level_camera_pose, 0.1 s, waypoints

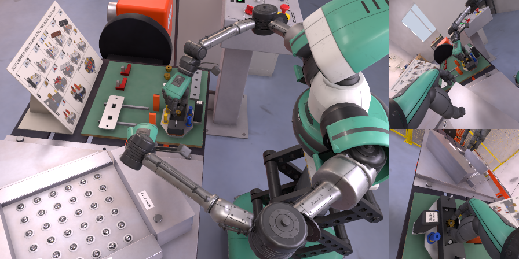R 4 891 924, 0 100 -3, -59 -2 -81, 10, tips 15 29 124, 15 63 125, 7 45 65, -10 43 58, -21 42 52. L -67 772 637, -1 98 21, 2 21 -98, 67, tips 15 -6 125, 24 -88 126, 6 -88 125, -10 -40 66, -21 -39 59. Base. Camera 951, 5 73 68, 100 -7 0
R501723481500600497441498419010t500500500i500500500m500500500r500500500l500500500 L483693409499598521502521402067t500500500i500500500m500500500r500500500l500500500 B500500500

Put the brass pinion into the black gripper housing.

R500719482500600497441498419011t500499500i500502500m500500501r500500501l501500500 L483693409500598520503520402067l500500499
